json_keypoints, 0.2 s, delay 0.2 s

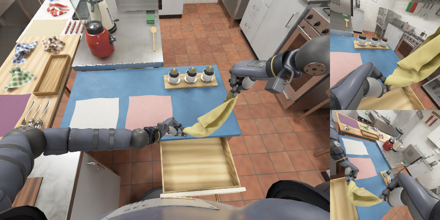R 414 -252 1215, 0 0 -100, 82 58 -1, 0, tips 7 46 123, 19 39 121, 6 45 62, -10 43 56, -22 41 51. L 390 -113 977, -22 -78 -58, -97 20 11, 0, tips 15 -38 125, 17 -52 126, 6 -45 63, -10 -43 56, -22 -41 51. Base. Head -5 58. Camera 119 -6 1610, 53 -5 -85, -9 -100 0
{"right": {"points": [415.0, -251.8, 1334.5, 406.2, -258.1, 1214.6, 422.5, -246.6, 1214.5], "thumb": [6.6, 45.6, 122.6], "index": [19.1, 38.9, 121.1], "middle": [6.2, 44.7, 62.5], "ring": [-10.1, 42.7, 55.6], "little": [-21.8, 41.4, 50.7]}, "left": {"points": [416.8, -19.6, 1046.8, 380.2, -111.5, 978.0, 399.7, -115.4, 975.8], "thumb": [14.9, -38.5, 125.3], "index": [16.6, -51.9, 125.7], "middle": [6.2, -44.7, 62.6], "ring": [-10.0, -43.1, 55.9], "little": [-21.8, -41.5, 50.7]}, "base": [0.0, 0.0, 0.000], "head": [-0.088, 1.011]}

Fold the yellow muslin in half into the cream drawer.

{"right": {"points": [414.9, -269.1, 1317.4, 405.9, -274.8, 1197.4, 422.8, -264.1, 1197.3], "thumb": [15.8, 55.5, 119.9], "index": [19.6, 36.4, 119.6], "middle": [6.2, 44.7, 62.9], "ring": [-10.2, 42.8, 55.6], "little": [-21.3, 41.2, 51.1]}, "left": {"points": [418.2, 3.3, 1083.3, 386.3, -78.1, 1000.4, 406.1, -81.5, 998.6], "thumb": [16.0, -50.7, 121.6], "index": [18.5, -40.9, 121.7], "middle": [6.2, -44.7, 62.5], "ring": [-10.1, -43.3, 55.7], "little": [-21.4, -41.5, 50.7]}}
